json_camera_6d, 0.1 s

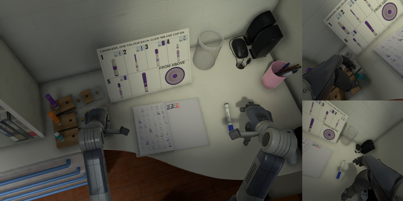R 317 85 973, -1 39 92, 7 -92 39, 96, tips 15 -12 123, 21 106 124, 4 106 125, -13 107 122, -28 104 102. L -182 93 1110, -1 38 92, 12 92 -38, 32, tips 15 -23 124, 24 -70 125, 6 -70 125, -10 -40 66, -21 -39 59. Base. Camera 1132, 1 -39 -92
{"right": {"position": [0.317, 0.085, 0.973], "rotation": [-0.998, -0.064, 0.016, 0.065, -0.919, 0.390], "gripper": 0.096, "thumb": [0.015, -0.012, 0.123], "index": [0.021, 0.106, 0.124], "middle": [0.004, 0.106, 0.125], "ring": [-0.013, 0.107, 0.122], "little": [-0.028, 0.104, 0.102]}, "left": {"position": [-0.182, 0.093, 1.110], "rotation": [0.993, -0.107, 0.053, 0.119, 0.918, -0.378], "gripper": 0.032, "thumb": [0.015, -0.023, 0.124], "index": [0.024, -0.070, 0.125], "middle": [0.006, -0.070, 0.125], "ring": [-0.010, -0.040, 0.066], "little": [-0.021, -0.039, 0.059]}, "base": [0.000, 0.000, 0.000]}

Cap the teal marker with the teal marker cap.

{"right": {"position": [0.317, 0.085, 0.973], "rotation": [-0.998, -0.064, 0.016, 0.065, -0.919, 0.390], "gripper": 0.096, "thumb": [0.015, -0.012, 0.123], "index": [0.021, 0.106, 0.124], "middle": [0.004, 0.106, 0.125], "ring": [-0.013, 0.107, 0.122], "little": [-0.028, 0.104, 0.102]}, "left": {"position": [-0.182, 0.095, 1.113], "rotation": [0.993, -0.105, 0.056, 0.119, 0.918, -0.379], "gripper": 0.032, "thumb": [0.015, -0.023, 0.124], "index": [0.024, -0.070, 0.125], "middle": [0.006, -0.071, 0.125], "ring": [-0.010, -0.040, 0.066], "little": [-0.022, -0.039, 0.059]}, "base": [0.000, 0.000, 0.000]}
